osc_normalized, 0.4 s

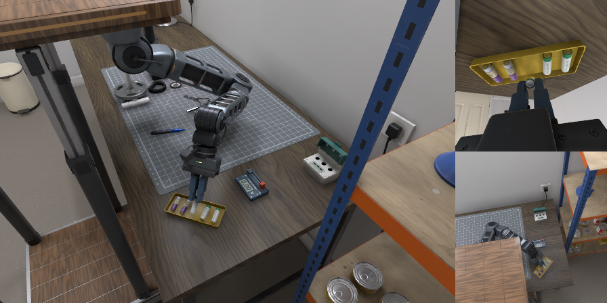R 330 -392 58, -41 -36 -84, 67 -74 -1, 13. Camera 157 -899 717, 35 65 -67, 88 -48 0

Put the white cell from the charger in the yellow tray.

[0.018, 0.015, -0.131, 0.000, 0.000, 0.000, 0.98]
